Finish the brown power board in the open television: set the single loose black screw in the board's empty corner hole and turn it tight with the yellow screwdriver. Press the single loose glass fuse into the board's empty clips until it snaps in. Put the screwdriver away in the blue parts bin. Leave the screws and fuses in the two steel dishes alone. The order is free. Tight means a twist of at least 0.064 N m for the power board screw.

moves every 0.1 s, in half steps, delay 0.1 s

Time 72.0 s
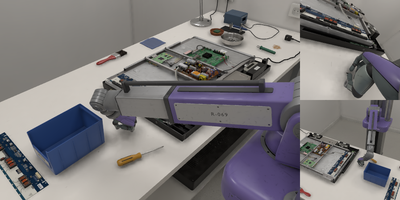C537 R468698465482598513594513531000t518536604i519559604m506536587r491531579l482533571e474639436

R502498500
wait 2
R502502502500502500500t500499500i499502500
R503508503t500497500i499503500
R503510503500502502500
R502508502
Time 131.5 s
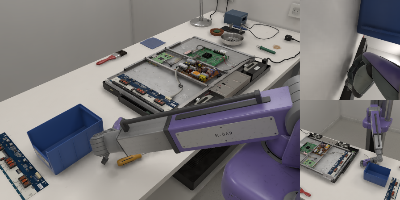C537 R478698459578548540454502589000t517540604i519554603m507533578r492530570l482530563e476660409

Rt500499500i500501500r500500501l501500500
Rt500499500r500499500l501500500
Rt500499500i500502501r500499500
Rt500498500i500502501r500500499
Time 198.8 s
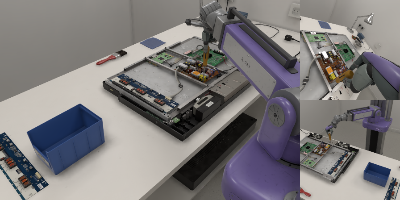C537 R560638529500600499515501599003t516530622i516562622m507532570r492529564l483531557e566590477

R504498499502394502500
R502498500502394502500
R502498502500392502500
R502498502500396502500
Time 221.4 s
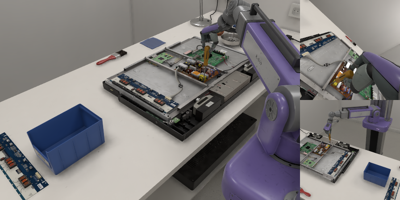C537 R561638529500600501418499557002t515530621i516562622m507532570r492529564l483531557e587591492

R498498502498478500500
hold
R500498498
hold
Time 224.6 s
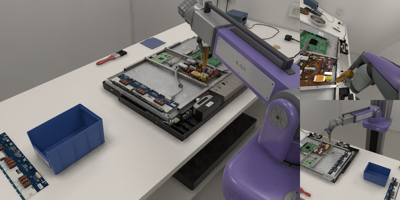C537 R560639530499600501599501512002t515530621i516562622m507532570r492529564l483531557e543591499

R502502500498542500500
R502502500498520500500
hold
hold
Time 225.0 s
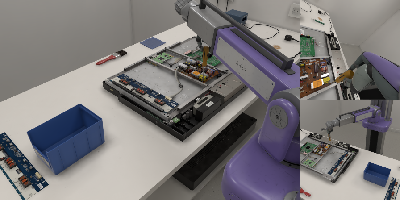C537 R560639530499600501600501493002t515530621i516562622m507532570r492529564l483530557e542591505

hold
R500498498
R500494498500496500500
R502494498500478500500
R502496498500454500500
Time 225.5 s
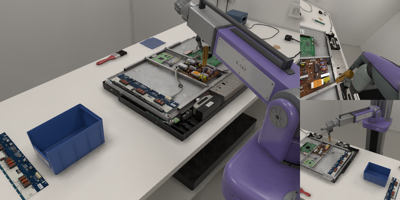C537 R560638530499600500600501499002t515530621i516562622m507532570r492529564l483531557e542590503

R501498496502426500500
R499498496502406500500
R501496496502396500500
R502496498502392500500
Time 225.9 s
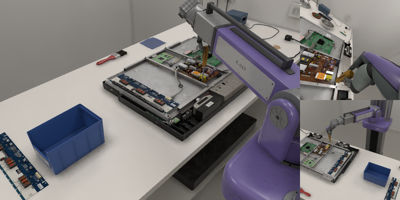C537 R560638529500600500575500566002t515530621i516562622m507532570r492529564l483531557e549591487

R501498496502390500500
R503498497502392502500
R503498497502394502500
R503498497502394502500
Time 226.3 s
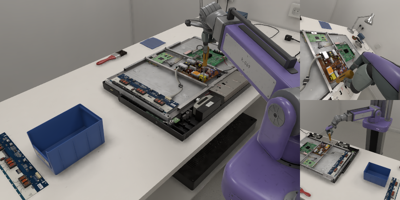C537 R560638529500600500515500599002t515530621i516562622m507532570r492529564l483531557e565591477

R503498497502394502500
R504496501500394502500
R503496503500392502500
R503496503500394502500
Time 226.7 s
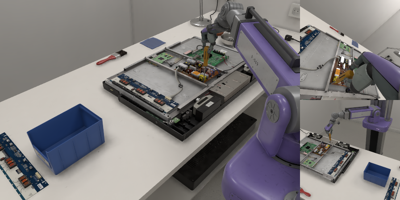C537 R560638529501600500434500575002t515530621i516562622m507532570r492529564l483530557e581591484

R502498500500414502500
R502498498500438502500
R500498500498464502500
hold
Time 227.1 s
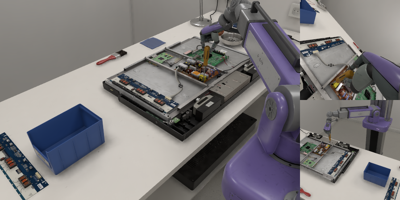C537 R560638529500600501410500545002t515530621i516562622m507532570r492529564l483530557e588591494

hold
Rt505532485
hold
hold
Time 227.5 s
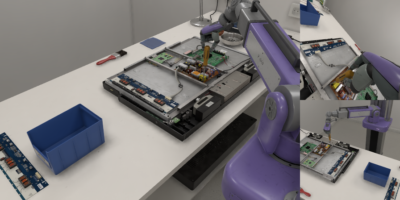C537 R560638529500600500410500544002t515530622i516562622m507532570r492529564l483530557e588591495

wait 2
R500498500
R500498502
R499498504
R500500502
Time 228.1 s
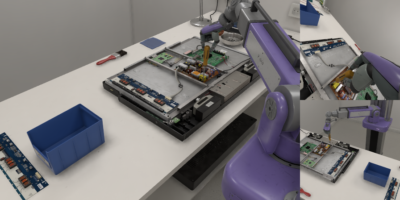C537 R560638530500600500410500544002t515530622i516562622m507532570r492529564l483530557e588591496

R500502500
R500504498
R500504500500510500500
R502502500500528500500
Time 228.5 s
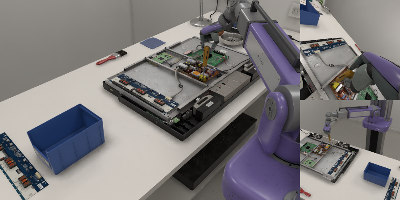C537 R560639530500600500411500546002t515530622i516562622m507532570r492529564l483530557e588591495

R502504498500552500500
R502504498500576500500
R502502500500590500500
R500502500500594500500
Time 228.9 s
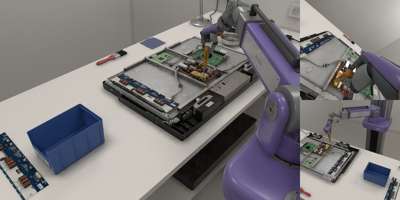C537 R561639530499600499451500587002t515530622i516562622m507532570r492529564l483530557e582591484

R500502498502596500500
R498504498502596498500
R498504500500594498500
R502502500500594500500
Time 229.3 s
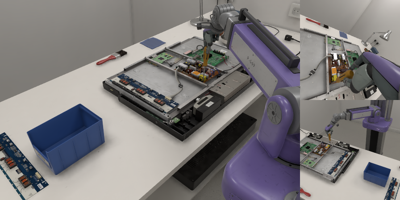C537 R560639529499600500510500599002t515530622i516562622m507532570r492529564l483530557e567592478

R504502501500594500500
R500504500500596498500
R500504500500594498500
R500502498500594498500
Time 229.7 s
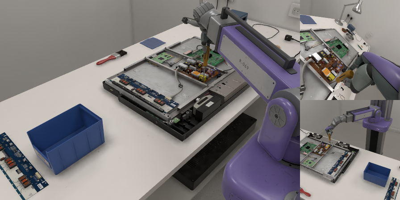C537 R561639529499600501571500571002t515530622i516562622m507532570r492529564l483530557e553591483

R498504500498596498500
R502504500498596500500
R502502500498584500500
R500502500498568498500
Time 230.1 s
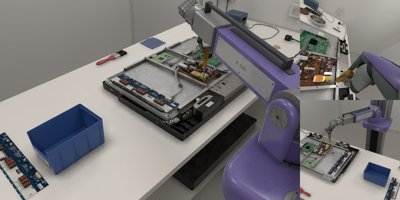C537 R561639529499600501599501512002t515530622i516562622m507532570r492529564l483530557e543591498

R498504500498544498500
hold
hold
hold
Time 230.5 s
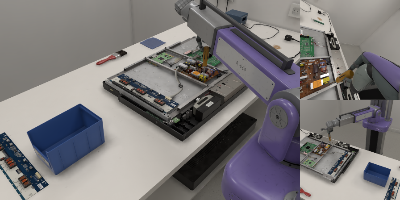C537 R560639529500600501600500493002t515530622i516562622m507532570r492529564l483530557e542591504

R502498500
R502494498500498500500
R502494498500478500500
R500496500500454500500
R500498500500426500500
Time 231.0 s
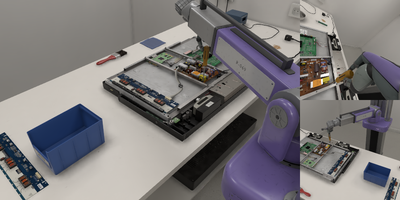C537 R560638529500600500600500509002t515530622i516562622m507532570r492529564l483530557e543590500

R502498500500406500500
R503498497502394500500
R504498499502394502500
R502496500502394502500
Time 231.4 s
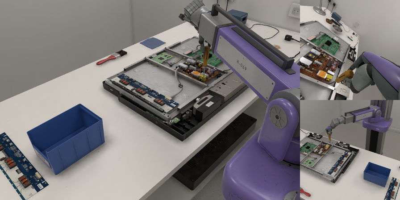C537 R561638530500600499561501579002t515530622i516562622m507532570r492529564l483530557e553591483

R502496500502394502500
R502498500502392502500
R502498500502392502500
R500496500502392502500
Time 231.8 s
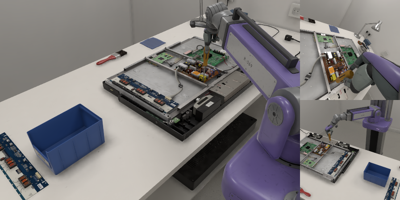C537 R560638529500600499486501599002t516530622i516562622m507532570r492529564l483530557e570591478

R500496500502392502500
R500498500502392502500
R500498502500394502500
R500496500500414502500
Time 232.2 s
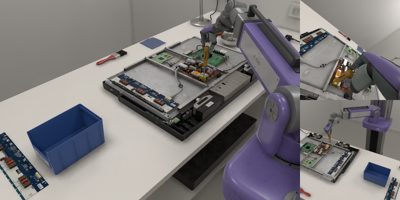C537 R560638530501600501427500568002t516530622i516562622m507532570r492529564l483530557e584591488

R504496499501438504500
R500498500498466502500
hold
hold
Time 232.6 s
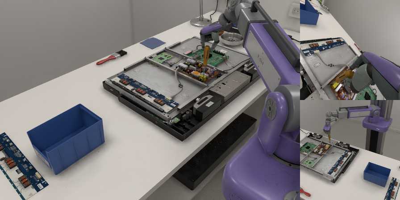C537 R560638530500600501410500544002t516530622i516562622m507532570r492529564l483530557e588591495

hold
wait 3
R502498498
R503498495
R503498495
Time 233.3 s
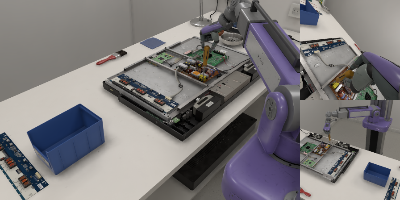C537 R560638529500600500410500544002t516530622i516562622m507532570r492529564l483530557e588591495

hold
R502498498
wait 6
R500500498
R500502498
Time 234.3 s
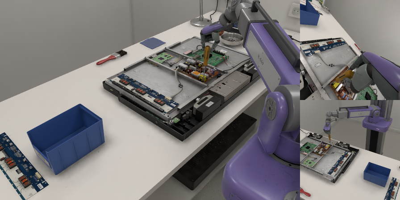C537 R561638529500600500410500544002t516530622i516562622m507532570r492529564l483530557e588591495

R498502500
R500504500
R500504500500508500500
R500504498500524500500
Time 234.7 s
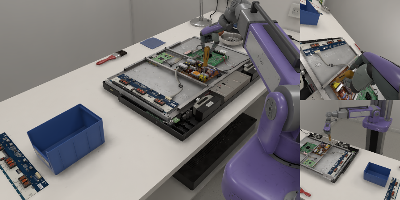C537 R560639529500600500413500549002t515530622i516562622m507532570r492529564l483530557e588592494

R500504498500540500500
R500502498500554500500
R500502498500564500500
R500504500500566500500
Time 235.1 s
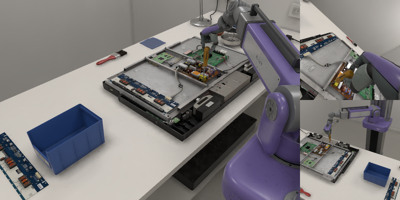C537 R560639529499600500439500579002t515530622i516562622m507532570r492529564l483530557e583592486

R500504498502566500500
R499504496502568500500
R500504498500568500500
R500504500500566500500
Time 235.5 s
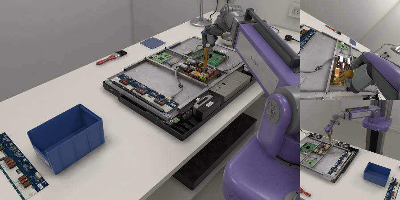C537 R560639529499600500477499597002t515530622i516562622m507532570r492529564l483530557e575592478

R498504502500566498500
R498504500500568498500
R500504500500564500500
R500502500500562500500
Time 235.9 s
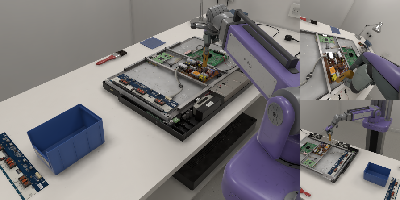C537 R560639529499600501530500595002t515530622i516562622m507532570r492529564l483530557e564592477

R498504500500558498500
R498504500500552498500
R500502502498548500500
R500504502498544500500
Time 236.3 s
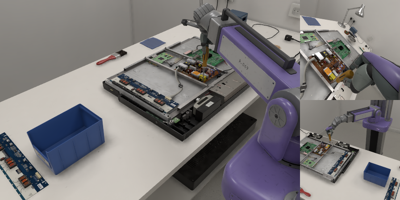C537 R560639529499600501560500580002t515530622i516562622m507532570r492529564l483530557e555592481

R500504502498542500500
R502504500498540500500
R502504498500538500500
R498504498500538498500
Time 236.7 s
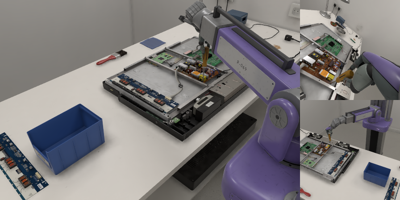C537 R560639529499600501580500560002t515530622i516562622m507532570r492529564l483530557e549592486

R498504502498538498500
R500504502498536500500
R502504502498534500500
R502504500498532500500
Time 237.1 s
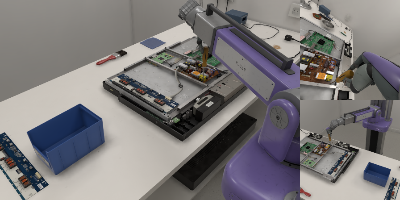C537 R560639529500600501593500537002t515530622i516562622m507532570r492529564l483530557e545592492

R500504502498532500500
R500504502498532500500
R500504498500530500500
R502504498500528500500
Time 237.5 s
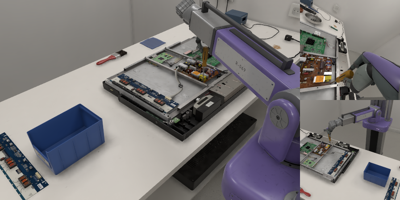C537 R559639530500600501599500515002t515530622i516562622m507532570r492529564l483530557e542592498

R502504500498524500500
R500504502498516500500
R504504501498510502500
R503504497500506502500
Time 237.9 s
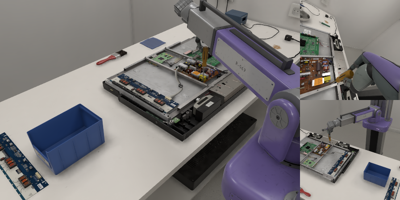C537 R560639530500600501600500502002t515530622i516562622m507532570r492529564l483530557e541591502

R500504498500506500500
R500504500498506500500
R500504502498508500500
R500504500500512500500
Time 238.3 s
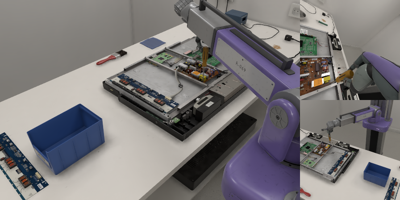C537 R560639530500600501600500496002t515530622i516562622m507532570r492529564l483530557e541591503

R500504498500510500500
hold
hold
R500498500
R500492502498498500500
